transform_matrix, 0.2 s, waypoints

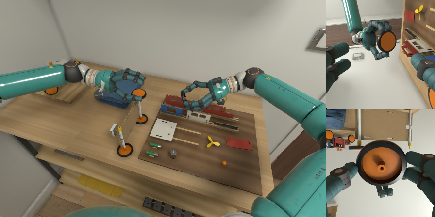R 547 -180 201, -4 92 -39, -100 -6 -5, 58, tips 0 -37 145, 12 38 146, -12 37 146. L 531 -6 243, -12 -98 -18, 14 16 -98, 77, tips 0 48 146, 12 -47 147, -12 -47 147. Base. Camera 63 -92 621, 71 0 -71, 3 -100 3
right matrix: 0.066 -0.997 -0.039 0.547 -0.383 -0.062 0.921 -0.180 -0.921 -0.046 -0.386 0.201; gripper: 0.058; thumb: 0.000 -0.037 0.145; index: 0.012 0.038 0.146; middle: -0.012 0.037 0.146
left matrix: -0.982 0.142 -0.122 0.531 0.145 0.165 -0.976 -0.006 -0.119 -0.976 -0.182 0.243; gripper: 0.077; thumb: 0.000 0.048 0.146; index: 0.012 -0.047 0.147; middle: -0.012 -0.047 0.147
base: 0.000 0.000 0.000

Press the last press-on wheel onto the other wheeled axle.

right matrix: 0.029 -0.999 -0.014 0.534 -0.178 -0.019 0.984 -0.124 -0.984 -0.026 -0.179 0.227; gripper: 0.043; thumb: 0.000 -0.024 0.143; index: 0.012 0.027 0.145; middle: -0.012 0.026 0.145
left matrix: -1.000 0.007 -0.013 0.520 0.013 0.016 -1.000 -0.008 -0.007 -1.000 -0.016 0.249; gripper: 0.078
